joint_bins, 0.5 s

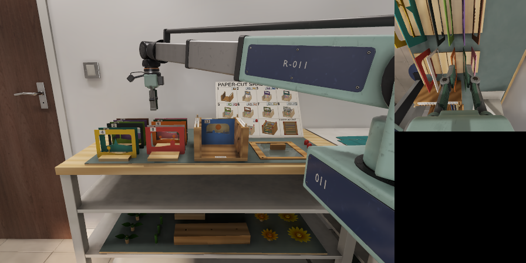R joints 53 97 185 185 0 -97 -51, 548 -655 981, 0 0 -100, -3 -100 0, 21. Torso joints 612. Base. Camera 371 268 1108, -1 -97 -25, -100 1 -1

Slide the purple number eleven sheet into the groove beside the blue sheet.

118 121 148 148 128 135 138 56 128 128 128 128
